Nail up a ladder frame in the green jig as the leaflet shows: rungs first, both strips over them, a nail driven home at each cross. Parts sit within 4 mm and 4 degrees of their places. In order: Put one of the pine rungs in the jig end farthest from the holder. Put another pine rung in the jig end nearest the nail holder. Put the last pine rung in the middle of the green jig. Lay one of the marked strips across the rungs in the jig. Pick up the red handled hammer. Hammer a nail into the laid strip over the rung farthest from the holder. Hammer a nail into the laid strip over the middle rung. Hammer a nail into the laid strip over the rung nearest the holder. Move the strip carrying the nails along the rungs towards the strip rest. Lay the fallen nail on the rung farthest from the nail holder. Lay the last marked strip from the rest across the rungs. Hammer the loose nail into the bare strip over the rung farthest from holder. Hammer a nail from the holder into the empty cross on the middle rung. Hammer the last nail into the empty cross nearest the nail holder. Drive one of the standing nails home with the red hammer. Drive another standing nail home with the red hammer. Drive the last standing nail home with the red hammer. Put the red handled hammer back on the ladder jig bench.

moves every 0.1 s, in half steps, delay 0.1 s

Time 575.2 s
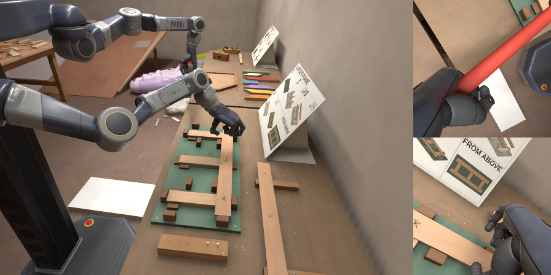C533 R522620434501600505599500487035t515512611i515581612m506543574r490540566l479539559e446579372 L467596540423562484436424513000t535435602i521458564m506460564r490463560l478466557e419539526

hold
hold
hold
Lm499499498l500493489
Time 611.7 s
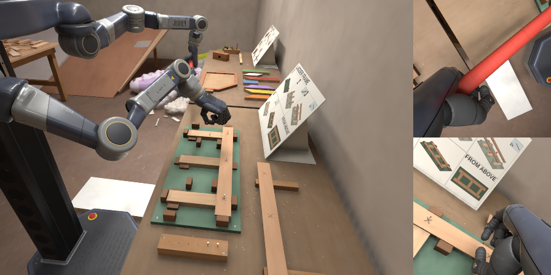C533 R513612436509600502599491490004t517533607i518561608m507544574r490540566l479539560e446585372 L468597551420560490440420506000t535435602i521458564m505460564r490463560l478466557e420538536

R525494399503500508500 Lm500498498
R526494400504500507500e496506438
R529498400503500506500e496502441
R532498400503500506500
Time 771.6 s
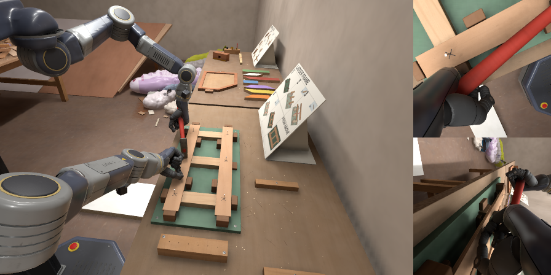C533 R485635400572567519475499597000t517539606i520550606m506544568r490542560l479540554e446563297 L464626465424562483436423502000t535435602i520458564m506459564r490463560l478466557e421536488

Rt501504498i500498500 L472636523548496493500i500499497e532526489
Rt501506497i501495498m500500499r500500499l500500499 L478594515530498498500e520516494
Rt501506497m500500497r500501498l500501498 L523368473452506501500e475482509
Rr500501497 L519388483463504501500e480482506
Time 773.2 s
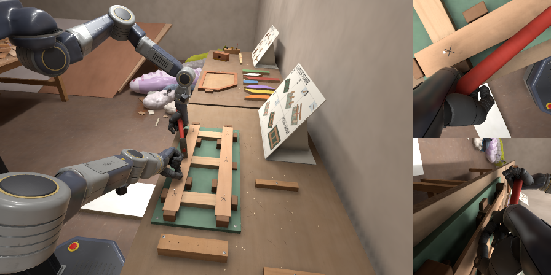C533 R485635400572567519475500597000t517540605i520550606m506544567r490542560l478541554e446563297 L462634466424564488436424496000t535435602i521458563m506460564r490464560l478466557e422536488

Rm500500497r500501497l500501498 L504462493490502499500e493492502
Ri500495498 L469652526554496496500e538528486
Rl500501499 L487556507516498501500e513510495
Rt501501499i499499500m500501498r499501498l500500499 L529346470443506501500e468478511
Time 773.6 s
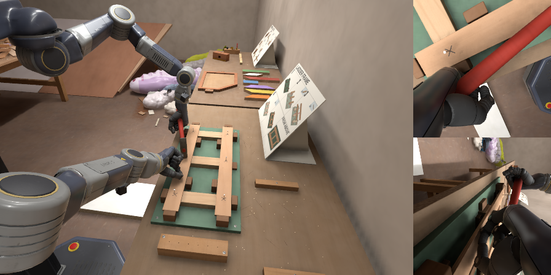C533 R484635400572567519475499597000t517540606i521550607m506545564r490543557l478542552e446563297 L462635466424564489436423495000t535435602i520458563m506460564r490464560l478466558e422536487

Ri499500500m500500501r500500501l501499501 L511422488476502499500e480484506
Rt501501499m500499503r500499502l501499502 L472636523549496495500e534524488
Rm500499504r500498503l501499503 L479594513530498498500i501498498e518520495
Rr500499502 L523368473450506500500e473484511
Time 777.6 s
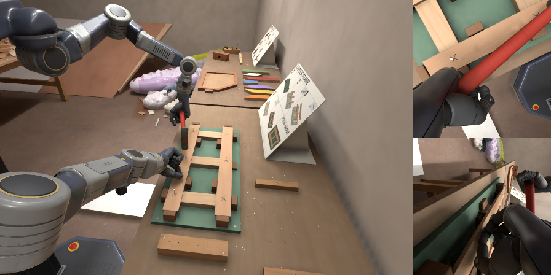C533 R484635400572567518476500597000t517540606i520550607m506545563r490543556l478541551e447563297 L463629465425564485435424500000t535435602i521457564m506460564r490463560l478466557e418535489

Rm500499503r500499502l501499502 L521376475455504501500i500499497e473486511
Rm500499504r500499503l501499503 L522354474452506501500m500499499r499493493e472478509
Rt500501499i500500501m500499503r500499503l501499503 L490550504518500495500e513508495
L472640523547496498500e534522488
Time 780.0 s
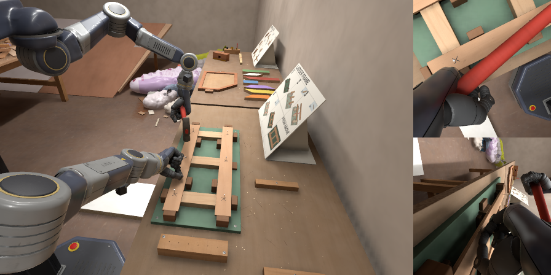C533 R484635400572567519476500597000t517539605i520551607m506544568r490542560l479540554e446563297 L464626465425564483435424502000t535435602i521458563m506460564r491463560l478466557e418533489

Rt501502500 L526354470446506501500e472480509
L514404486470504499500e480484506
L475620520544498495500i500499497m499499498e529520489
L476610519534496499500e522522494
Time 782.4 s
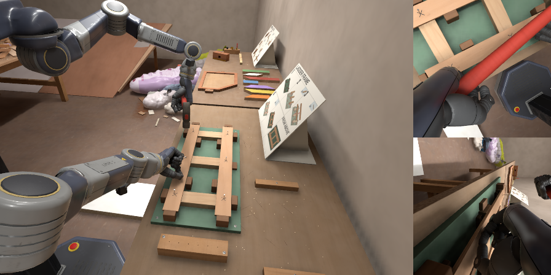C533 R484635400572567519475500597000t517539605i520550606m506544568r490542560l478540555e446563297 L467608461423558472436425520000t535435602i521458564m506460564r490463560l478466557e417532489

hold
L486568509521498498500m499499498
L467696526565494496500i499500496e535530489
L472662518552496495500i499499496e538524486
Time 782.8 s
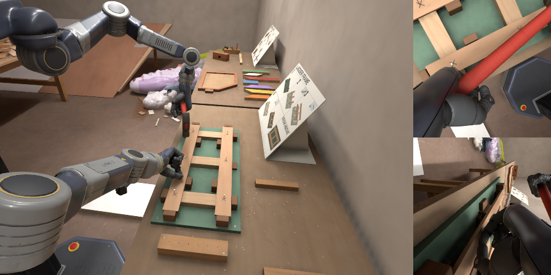C533 R484635400572567519476500597000t517539605i520551606m506544568r490542561l478540555e446563297 L465620464424561479436423508000t535435602i521458563m505460564r490463560l478466557e417533489

L511438480476504496500e486494506
L523354473450506500500i500498497e466480512
L494522503510500496500e507498496
L468656528554494496500e538526486
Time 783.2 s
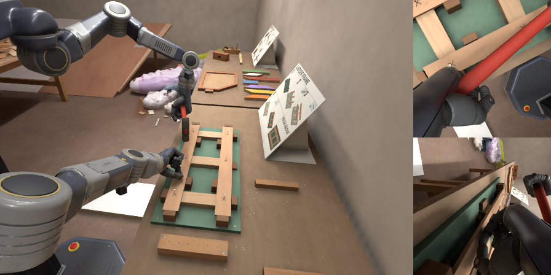C533 R484635400572567518476500597000t517539605i520551607m506544568r490542561l478540555e447563297 L466618462424562478435425510000t535435602i520459563m505460564r490463560l478466557e418533489

L496506499500500500500i501498498e501506501
L529338470443506501500e466478512
L505456491487502499500m501500498e493492502
L469654526554496496500e539528485
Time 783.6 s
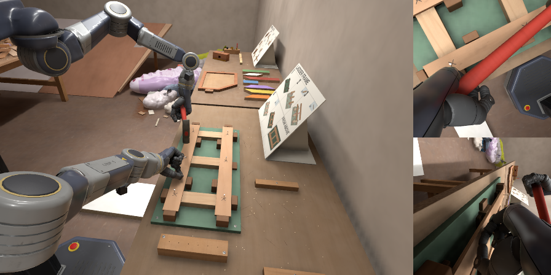C533 R484635400572567519475500597000t517539605i520550606m506544568r490542561l478540555e447563297 L466616462424561477435425512000t535435602i521458563m505460564r490463560l478466557e418533489

L483576512523498499500l500493490e520516494
L526358473448506500500i500498498e466478512
L517388483465504499500
L478596515535498495500m500499498e524520492
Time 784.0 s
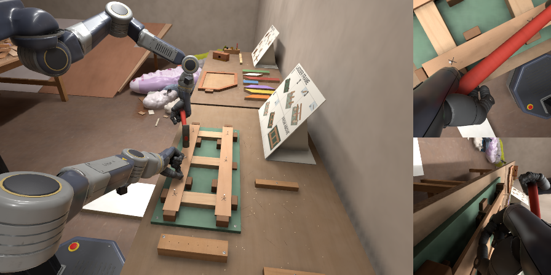C533 R484635400572567519475500597000t517539605i520550606m506544568r490542561l478540555e447563297 L466617462424561477435425512000t535435602i521458564m506460564r490463560l478466557e419533488

L471638522545496499500e534524488
L511440486475502501500m499498499e487492505
L528344474446506501500e466478512
L497502500504502496500i499499496e500500500
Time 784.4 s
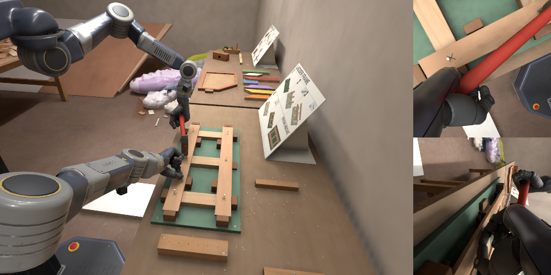C533 R484635400572567519475500597000t517539605i520550606m506544568r490542561l478540555e447563297 L465621463424562478436424509000t535435602i521457564m505460564r490463560l478466557e420534488

L468660528556494496500i499499496e543528483
L490534502508500500500e508506497
L529338470442506503500i500499497e465480514
L511420488476502499500e483488506
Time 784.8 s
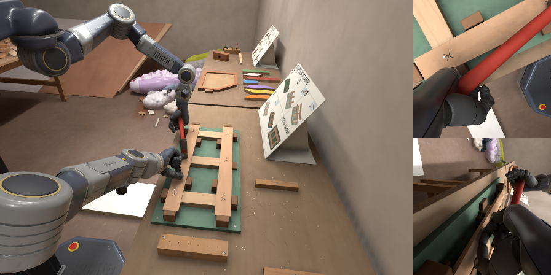C533 R485635400572567519475499597000t517539605i520550606m506544568r490542561l478540555e447563297 L464626464424563482436423504000t535435602i520457564m505459565r490463560l478466557e421534488

L472636523549496495500e535522486
L471638522545496499500i501499497e538526486
L507462490484504499500l500493491e486494506
L525346474449506501500m501500498r500493493e462476514
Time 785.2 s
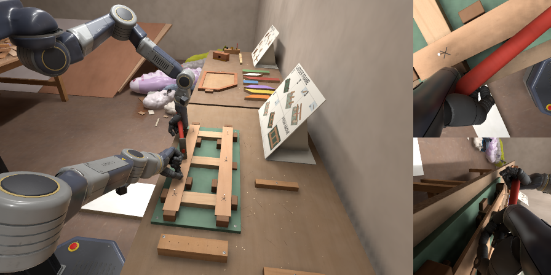C533 R484635400572567519475499597000t517539605i520550606m506544568r490542561l478540555e446563297 L462635465425565487435424497000t535435602i520458563m505459564r490464560l478466557e423535487

L528332468442506503500e471490511
L515398481463504501500
L503466494r499493492
L500494497494500500500
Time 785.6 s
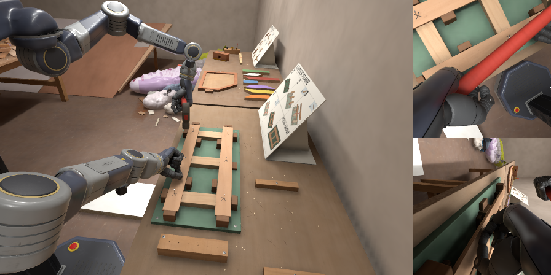C533 R484635400572567519475500597000t517539605i520550606m506544568r490542561l478540555e447563297 L467608460423558472437426522000t535435602i521458564m506460564r491463560l478466557e417532489

hold
hold
hold
R499476499 Lm499499498
R497446494 Ll499493490
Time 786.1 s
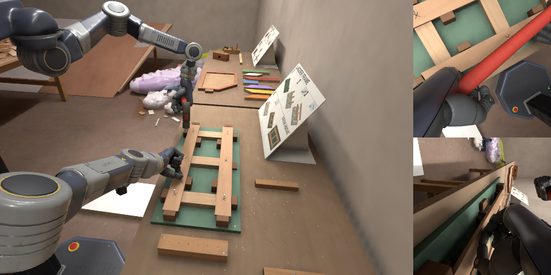C533 R484635400572567519475500597000t517539605i520550606m506544568r490542561l478540555e447563297 L467608460423557472437425522000t535435602i521458564m506460564r490463560l478466557e418532489

R494428478
R486430454500498497500 L496494493
R478450424 L495490470499500499500
R472474402501498499500t501502500 L499486443500502500500m500499498e506510500
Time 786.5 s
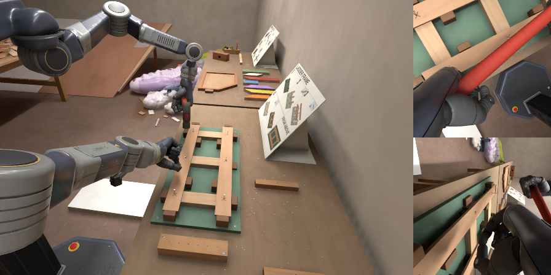C533 R483622395573566519475500597000t517539605i520551607m506544568r490542561l478540555e446549292 L467608460423556472437425522000t535435602i521458564m505460564r490463560l478466557e418532489

R471484392501496499500 L499480417503506500500e513518498
R471486392500496497500i500499499 L499476400504506501500i499499497e525516491
R471486395500496497500 L499476394503506503500e534514485
R471486395500496497500 L500476395501506501500e542514479
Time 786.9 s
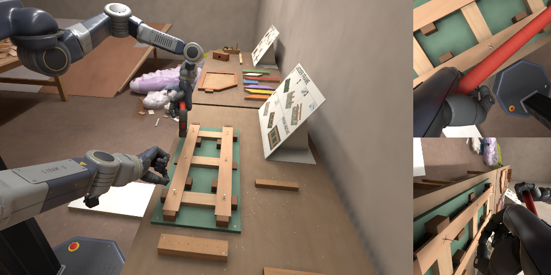C533 R477617373573565521473500596000t517539606i520551607m506544568r490542561l478540555e433545270 L467604443421556477440423520000t535435602i521458564m505460564r490463560l478466557e421534488

R472488393500496497500 L499476400501506501500e543508475
R471488392t500502499 L498478407503506503500e546518472
R471486392500496497500 L498482426i500499497m501498498l500493490e535518478
R471486395 L497488451499502499500i501499497
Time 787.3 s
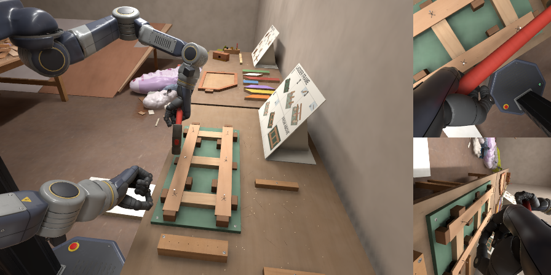C533 R471614349574564523470500596000t517539606i520551607m506544568r490542561l478540555e412540253 L466600421418554483443420519000t535435602i520458564m505460564r490463560l478466557e431536481

R472486399500496497500 L498492476
R474488406 L498496493496500499500
R481492424500498500500 Lm500499498
R488494449500498500500
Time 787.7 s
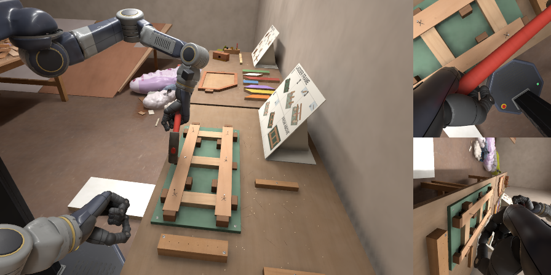C533 R464610327575562525468500595000t517539606i520551607m506544568r490542561l478540555e390534246 L466598415417554485444419518000t535435602i521458564m506459564r490463560l478466557e435536478

R494496475i500498500
Lm499499498
R499500499 Ll500493491
hold
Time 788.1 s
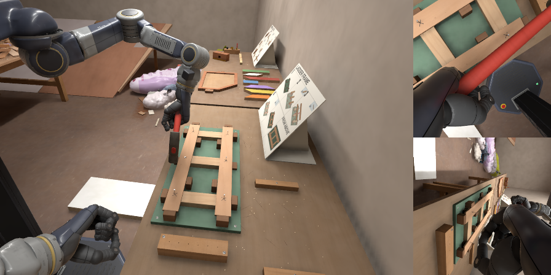C533 R463610320574562526467500594000t517539606i520551608m506544568r490542561l478540555e384532246 L466599415417554485444419519000t535435602i521458564m505460564r490463560l478466557e435536478

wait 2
L478634532529494484500m500499498e499528507
L460728553549492475500i500498497e507544501
L483558515504500496500e497522506
L522362468456506514500e489488509
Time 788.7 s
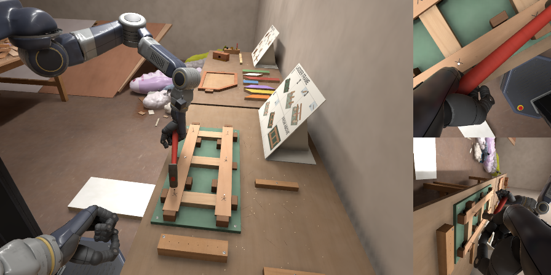C533 R463610320574562526467500594000t517539606i520551608m506544568r490542561l478540555e384533246 L462625421422563494437422501000t535435602i521458564m505460564r490463560l478466558e436541478

L507464493490502499500i499499497e493490504
L471656536541496478500e513526493
L482576519517498491500i500499497r499493492e504516498
R501498501 L522362468461506515500e485478510
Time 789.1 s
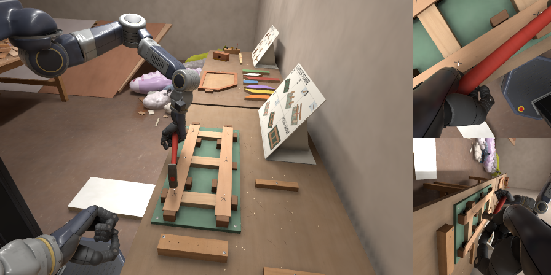C533 R462610320574562526467500594000t517539606i520551608m506544568r490542561l478540555e384533246 L462627421423564495436423500000t535435602i520458564m505460564r490463560l478466558e436542478

L517394480472504509500m501499498e493486504
L479598522525498485500e507514496
L470638532535494484500
L507444487483502506500
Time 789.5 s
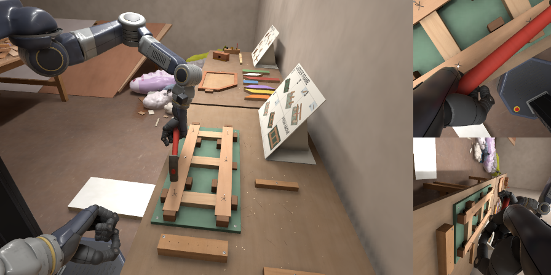C533 R463610320574562526467500594000t517539606i520551608m506544568r490542561l478540555e384533246 L463623420422563493437422503000t535435602i520458564m506460564r490463560l478466558e436541479

L526350470459506516500e486476509
L499508501500502497500l499493490e501494499
L470660537542494479500m499499498e518528490
L487534507507500496500e503510500
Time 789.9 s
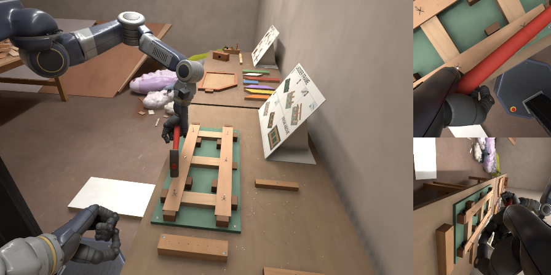C533 R463610320574562526467500594000t517539606i520551608m506544568r490542561l478540555e384532246 L464618419421561490438422507000t535435602i520458563m506460564r490463560l478466558e435539479

Ri501499499 L526340464455506518500e486478509
L512424484482502507500l500493490e496488502
Ri500499499 L474634530535496481500m500500498e515522490
L474610525525498488500e511520494
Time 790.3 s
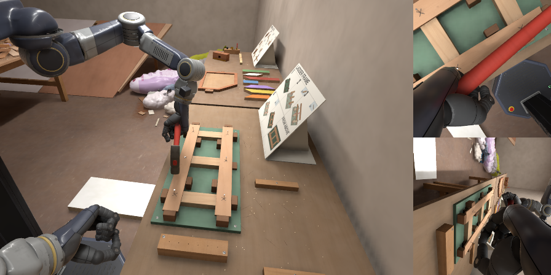C533 R463610320574562526467500594000t517539606i520551607m506544568r490542561l478540555e384532246 L465613418420559488440421510000t535435602i520458563m505460564r490463560l478466557e435539479

L515396476469506512500e487482507
L523364473465506514500
L489548509511498491500e507512496
L470650535539494482500i501499497e518528490
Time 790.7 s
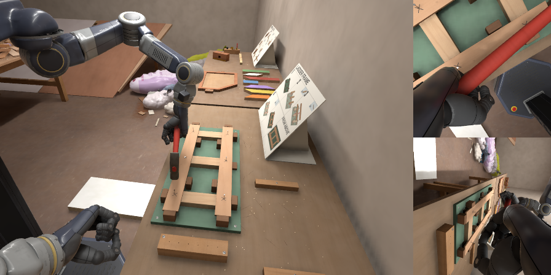C533 R463610320574562526467500594000t517539606i520551607m506544568r490542561l478540555e384533246 L465612418420558488440421512000t535435602i520458564m505460564r490463560l478466557e435538479

L497490497494502500500e500502500
L526338464455506518500m500498499e486478509
L505462491490502502500e496490502
L470654535539496479500i500499497e519522485
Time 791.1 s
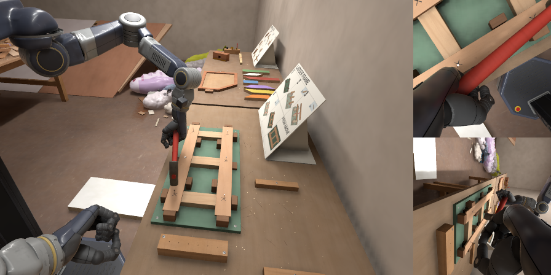C533 R463610320574562526467500594000t517539606i520551607m506544568r490542561l478540555e384532246 L465613418419558487441420512000t535435602i521458564m505460564r490463560l478466557e435539479

L481574517517498494500e507512496
L522358468459506516500r499493493e485480510
L518390478473504511500m501499498
L481596520525498485500i499499497e511518494
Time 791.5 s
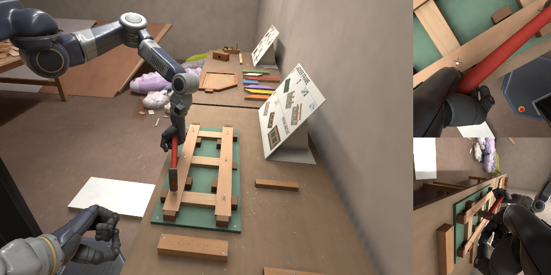C533 R463610320574562526467500594000t517539606i520551607m506544568r490542561l478540555e384532246 L464616419420558488441420509000t535435602i521458564m505459565r490463560l478466557e435539479

L471636530534496485500e515528493
L508440486480504506500m500500498e492492506
L530310460450508521500e483470509
L522354466459508514500e493480502
